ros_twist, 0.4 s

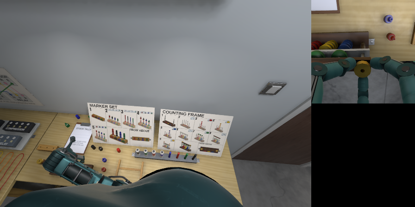R 90 486 955, 1 0 -100, -21 -98 0, 28, tips 0 -22 152, 19 11 152, -20 11 152. Base. Head 25 52. Camera 99 32 1706, 56 26 -79, 42 -91 0

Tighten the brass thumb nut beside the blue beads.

twist: {linear: {x: 0.000, y: -0.001, z: 0.000}, angular: {x: -0.01, y: 0.01, z: -1.21}}
gripper: {position: 0.006}
thumb: {thumb_x: 0.000, thumb_y: 0.037, thumb_z: -0.015}
index: {index_x: -0.046, index_y: -0.027, index_z: -0.025}
middle: {middle_x: 0.045, middle_y: -0.027, middle_z: -0.025}
cmd_vel: {linear: {x: 0.000, y: 0.000}, angular: {z: 0.000}}
head: {pan: 0.00, tilt: 0.00}
